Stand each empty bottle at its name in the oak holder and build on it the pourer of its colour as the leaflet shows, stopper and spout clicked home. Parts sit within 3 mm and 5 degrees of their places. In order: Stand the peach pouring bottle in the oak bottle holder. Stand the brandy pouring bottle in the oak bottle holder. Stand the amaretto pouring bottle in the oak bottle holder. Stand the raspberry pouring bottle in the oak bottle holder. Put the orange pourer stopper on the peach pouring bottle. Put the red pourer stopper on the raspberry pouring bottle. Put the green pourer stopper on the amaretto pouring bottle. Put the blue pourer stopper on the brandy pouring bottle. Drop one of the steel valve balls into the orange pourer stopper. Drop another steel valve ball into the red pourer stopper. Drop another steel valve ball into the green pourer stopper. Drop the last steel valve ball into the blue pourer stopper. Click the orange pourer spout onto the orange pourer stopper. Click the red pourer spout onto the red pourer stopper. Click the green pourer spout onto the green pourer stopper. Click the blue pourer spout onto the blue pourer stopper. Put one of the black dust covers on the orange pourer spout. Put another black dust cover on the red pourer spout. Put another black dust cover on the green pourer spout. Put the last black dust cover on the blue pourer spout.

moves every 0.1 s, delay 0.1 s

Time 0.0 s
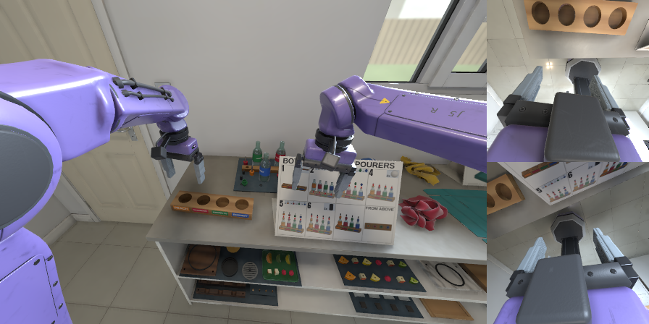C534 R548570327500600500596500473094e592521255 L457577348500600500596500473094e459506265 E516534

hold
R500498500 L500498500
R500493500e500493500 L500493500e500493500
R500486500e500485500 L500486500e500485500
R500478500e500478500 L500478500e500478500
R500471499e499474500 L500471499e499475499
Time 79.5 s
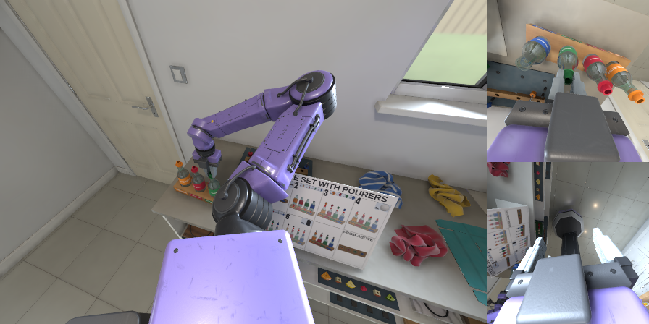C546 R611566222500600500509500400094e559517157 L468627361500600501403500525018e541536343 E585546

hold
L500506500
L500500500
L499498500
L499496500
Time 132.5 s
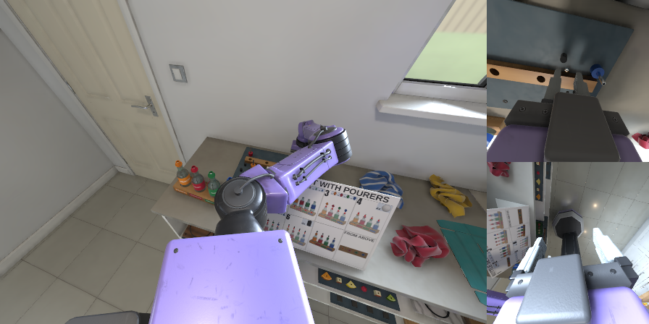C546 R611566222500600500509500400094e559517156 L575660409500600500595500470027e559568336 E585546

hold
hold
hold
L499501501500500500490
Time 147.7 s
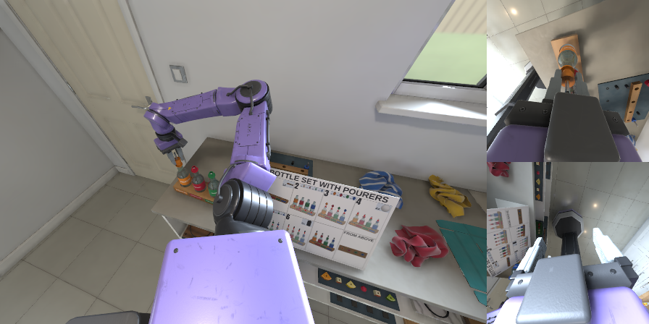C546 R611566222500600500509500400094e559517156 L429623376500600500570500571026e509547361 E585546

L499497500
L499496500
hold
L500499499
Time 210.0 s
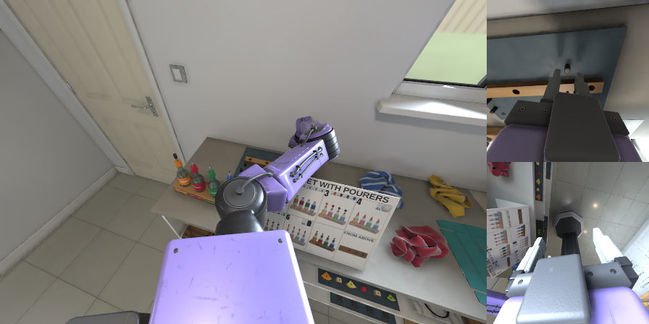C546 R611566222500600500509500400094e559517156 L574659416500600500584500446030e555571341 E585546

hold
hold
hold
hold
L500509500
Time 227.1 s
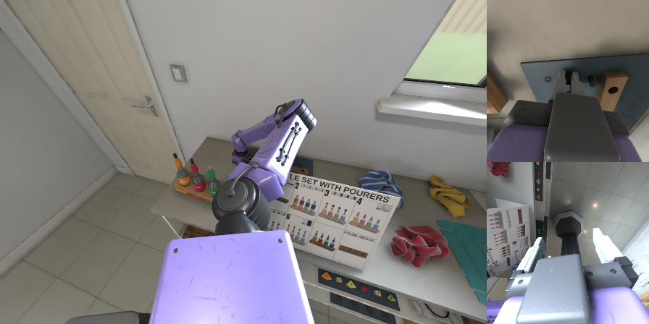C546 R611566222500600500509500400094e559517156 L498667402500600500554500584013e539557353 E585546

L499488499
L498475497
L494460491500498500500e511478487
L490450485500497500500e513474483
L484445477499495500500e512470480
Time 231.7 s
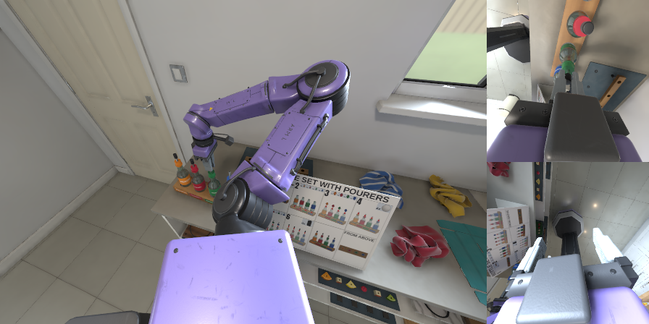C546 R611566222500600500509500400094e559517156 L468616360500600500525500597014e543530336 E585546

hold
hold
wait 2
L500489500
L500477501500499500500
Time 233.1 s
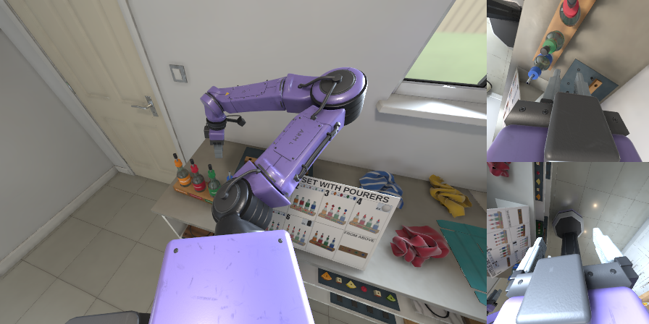C546 R611566222500600500509500400094e559517156 L478611376493600498488501599030e549533332 E585546

L522529532500477503500
L522531532500478503500e503519513
L522532532500478503500e502521514
L522533532499478503500e500523516
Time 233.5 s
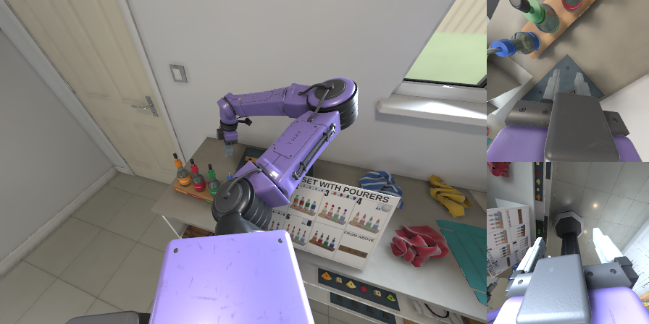C546 R611566222500600500509500400094e559517156 L487623389489599495458500591030e550540336 E585546

L522534532499477503500
L522535532499477503500
L522536532499478503500
L522537532498478503500
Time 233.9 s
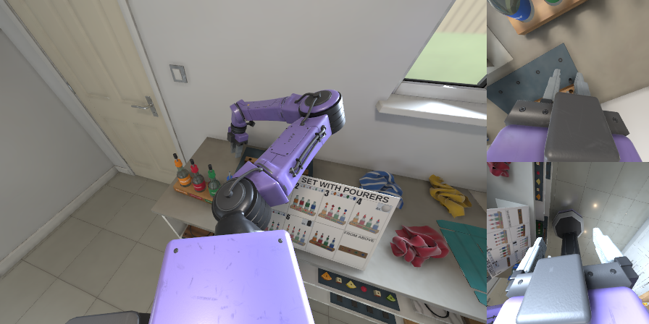C546 R611566222500600500509500400094e559517156 L494634398488599490438500578030e548548343 E585546

L522540531498478503500
L522542530498478502500e484531522
L519542526499482501500
L514539520499486501500
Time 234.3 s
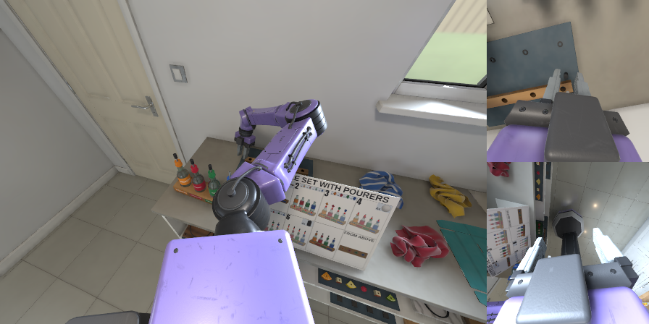C546 R611566222500600500509500400094e559517156 L502649409488598483420500560030e543558351 E585546

L508531512
L503523505501496500500
L500514501
L500508499
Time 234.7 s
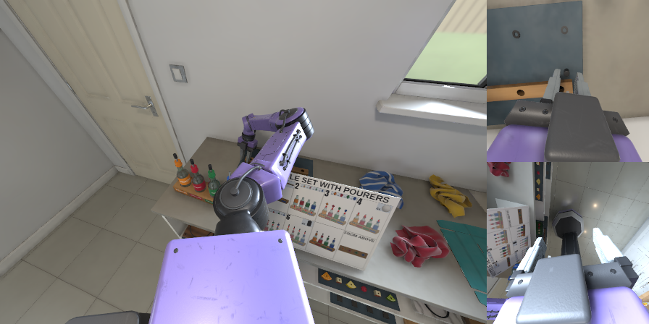C546 R611566222500600500509500400094e559517156 L504658412489598482415500553030e539564354 E585546

hold
hold
hold
hold
L500509500
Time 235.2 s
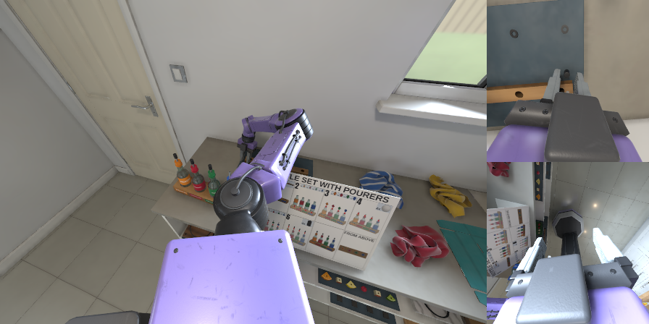C546 R611566222500600500509500400094e559517156 L504659412489598483416500554030e539564354 E585546

L500518499
L500522499
L500520500
L500514500
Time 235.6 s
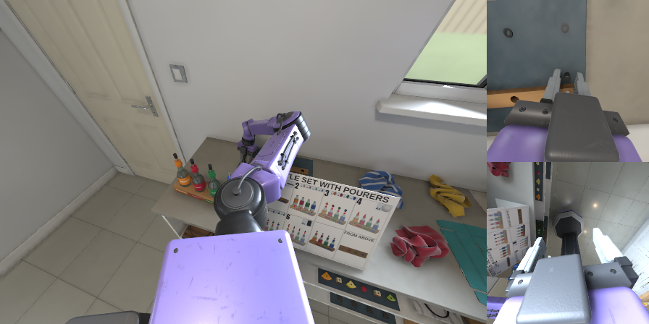C546 R611566222500600500509500400094e559517156 L504666411489598483416500554030e538568355 E585546

L499508500
hold
hold
hold
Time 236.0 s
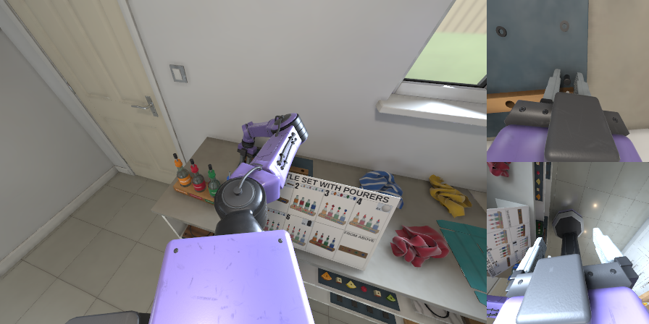C546 R611566222500600500509500400094e559517156 L504667412489598483416500554030e537569356 E585546

hold
L501500500500500500470
hold
hold
hold
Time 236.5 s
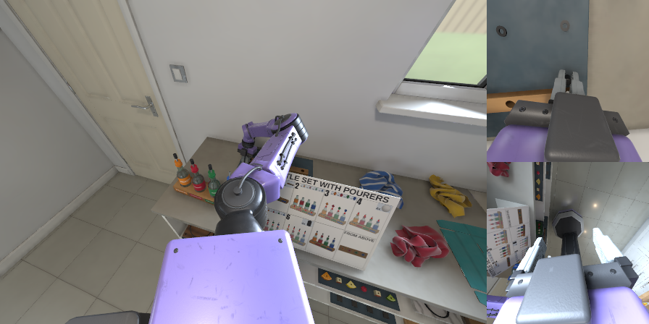C546 R611566222500600500509500400094e559517156 L504667412489598483416500554013e537569356 E585546

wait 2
L499489499e504496498
L499476496e509489495
L497462489500499500500
L495453481500497500500
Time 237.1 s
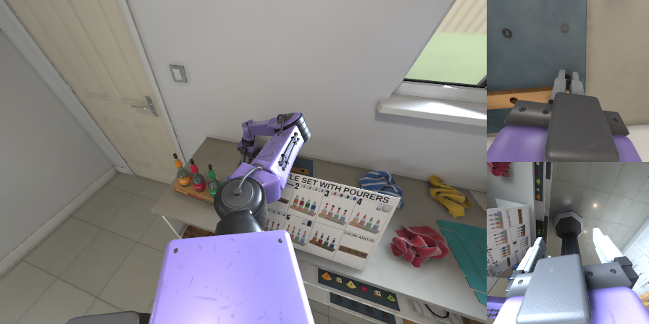C546 R611566222500600500509500400094e559517156 L503661410489598483415500553013e540565353 E585546

L493448472499496500500
L491447465499495500500e520464476
L489449459499494500500
L488451456499493500500
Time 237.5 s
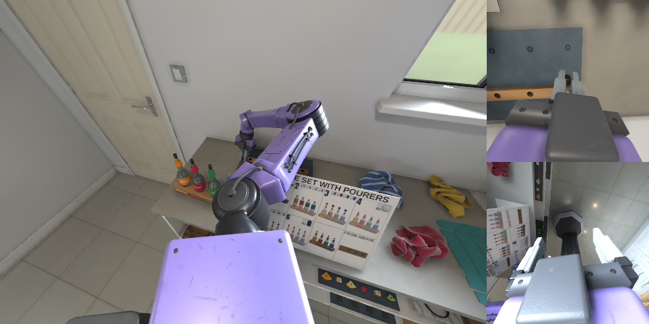C546 R611566222500600500509500400094e559517156 L501643400490598483413500549013e547552346 E585546

L488453454499493500500
L488455453499493500500e515472470
L488456451499493500500e514476469
L487457451499492501500
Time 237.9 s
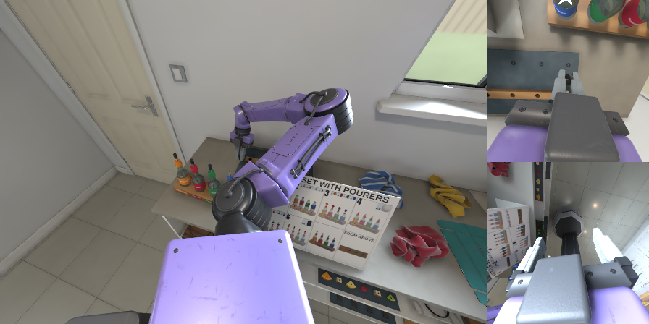C546 R611566222500600500509500400094e559517156 L496627384492598483409500541013e553542335 E585546

L487458450498492500500
L487459450498492500500
L487460448498493500500e509484468
L487462449499493500500e510489468
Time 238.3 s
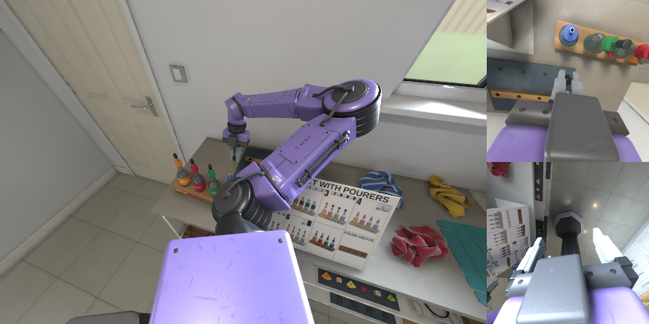C546 R611566222500600500509500400094e559517156 L491610364494598481405500531013e556534323 E585546

L488471453499493500500
L490483461499494500500
L493498475
L496509488
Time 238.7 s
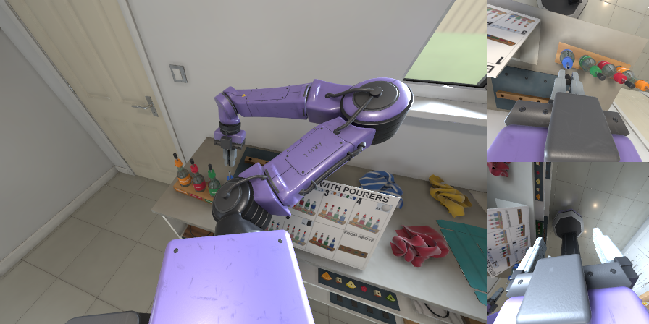C546 R611566222500600500509500400094e559517157 L488605352495598481403500525013e558532316 E585546

L499511497
L500508500
hold
hold
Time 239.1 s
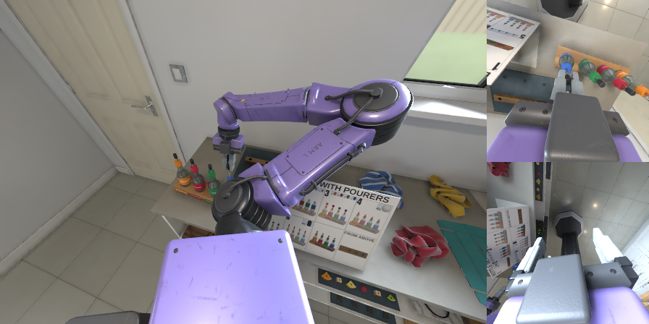C546 R611566222500600500509500400094e559517156 L488608351495598480403500525013e558532316 E585546

hold
hold
hold
L500503500
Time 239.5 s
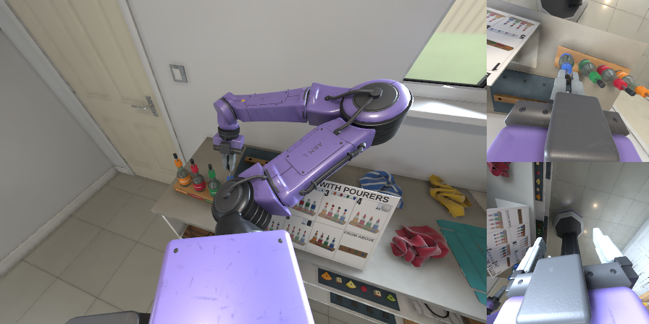C546 R611566222500600500509500400094e559517156 L488608351495598480403500525013e558532316 E585546

L500507499
L500509498
L499509499
L499508499
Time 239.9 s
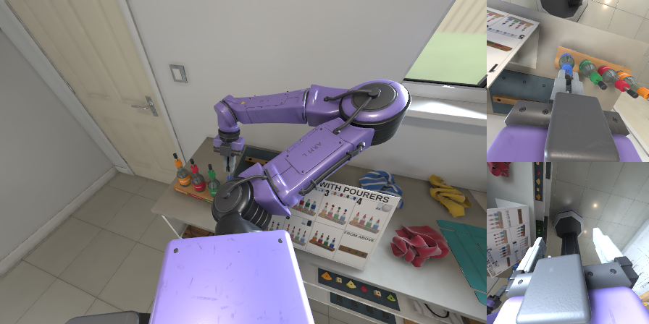C546 R611566222500600500509500400094e559517156 L488611351495598480403500525013e558533317 E585546

L500507500e502505504
L500504500
hold
hold
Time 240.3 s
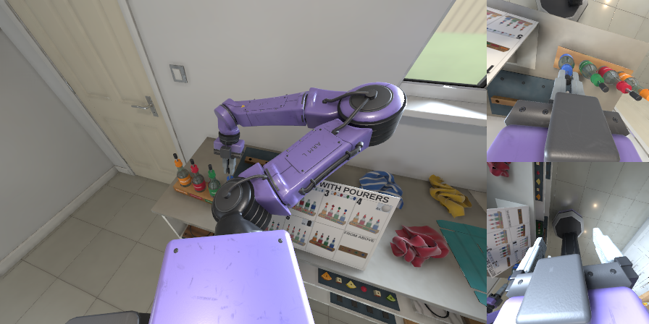C546 R611566222500600500509500400094e559517156 L488612351495598480403500525013e558534318 E585546

hold
L500503499
L500507500
L500509500
L500509500
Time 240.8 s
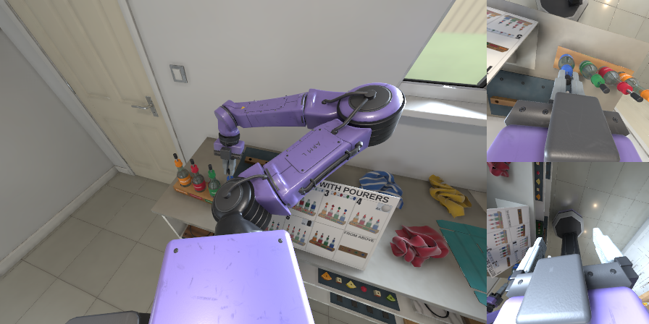C546 R611566222500600500509500400094e559517156 L488614351495598480403500525013e558535319 E585546

L500506500
L500504500
L500502500
hold
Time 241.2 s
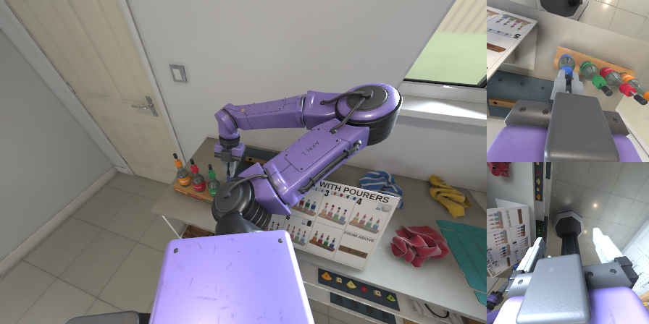C546 R611566222500600500509500400094e559517156 L488616351495598480403500525013e558535320 E585546

hold
hold
L500500500500500500517
hold
hold
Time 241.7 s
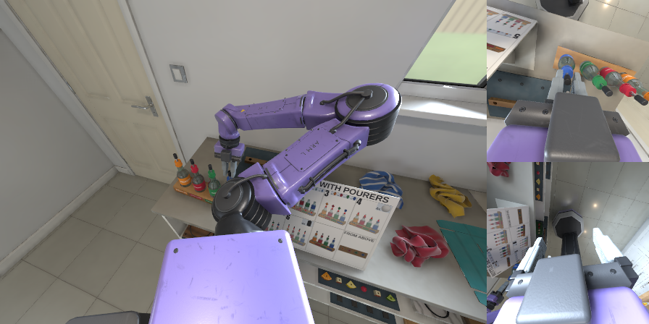C546 R611566222500600500509500400094e559517156 L488616351495598480403500525030e558535320 E585546

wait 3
L500490500500500500520
L500480502
L499470512
L499468524e493493504
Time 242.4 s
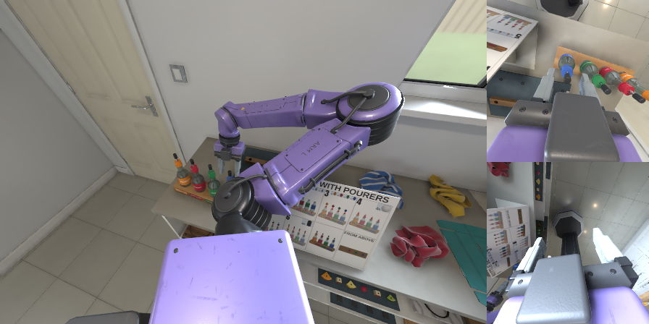C546 R611566222500600500509500400094e559517156 L488611352495598480403500525050e558533318 E585546

L499470538e488493514
L499474548e484494521
L499478554e480493525
L499480555e478494526
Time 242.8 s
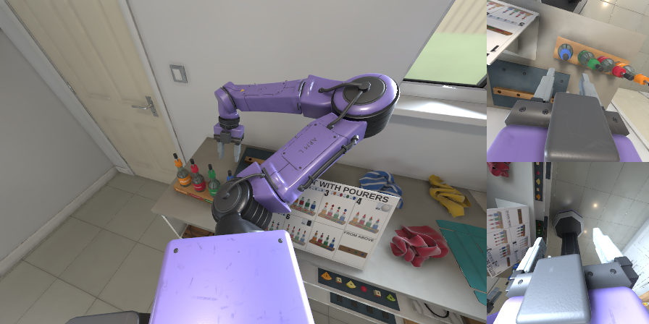C546 R611566222500600500509500400094e559517156 L488600367495598480403500525050e553530324 E585546

L499481555e476495527
L500482553e475496527
L500484549
L500487543
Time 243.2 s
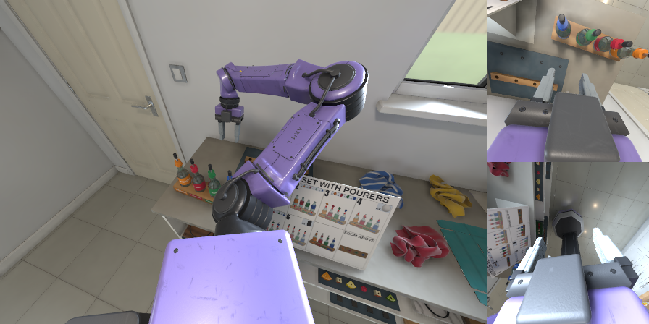C546 R611566222500600500509500400094e559517156 L488594386495598480403500525050e544529334 E585546

L500490533
L500493523
L500496513
hold
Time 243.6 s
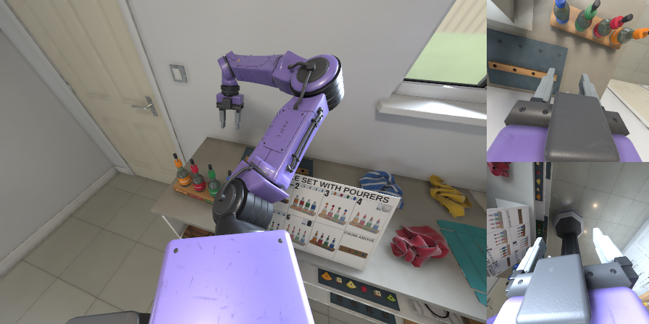C546 R611566222500600500509500400094e559517156 L488591395495598480403500525050e538528338 E585546

hold
hold
hold
hold
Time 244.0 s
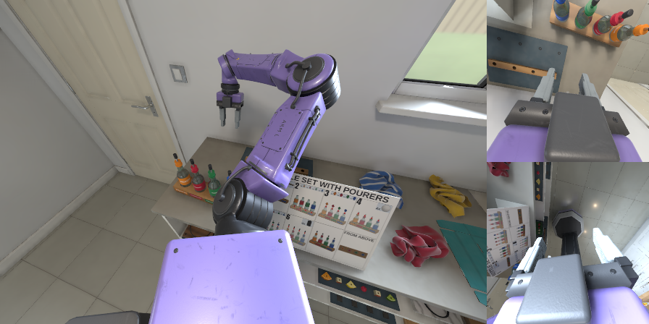C546 R611566222500600500509500400094e559517156 L488591396495598480403500525050e538528338 E585546

hold
hold
hold
hold
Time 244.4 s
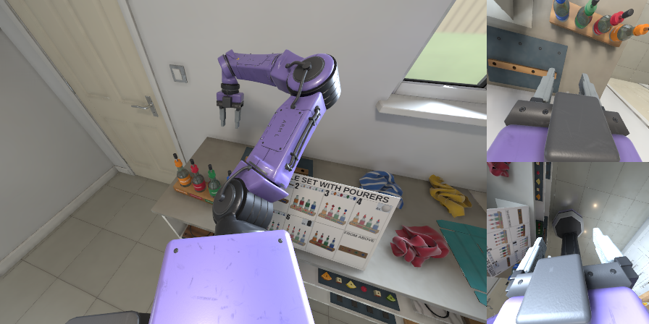C546 R611566222500600500509500400094e559517156 L488591396495598480403500525050e538528338 E585546

hold
hold
hold
hold
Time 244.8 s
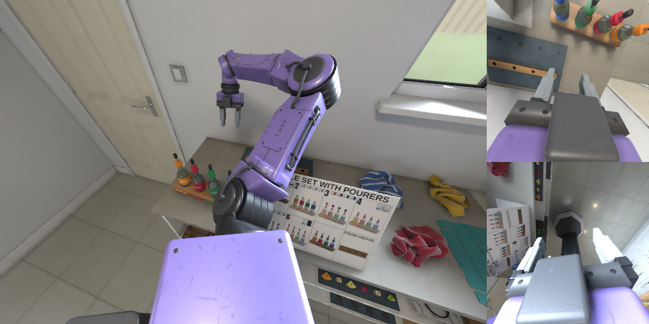C546 R611566222500600500509500400094e559517156 L488591396495598480403500525050e538528338 E585546

done
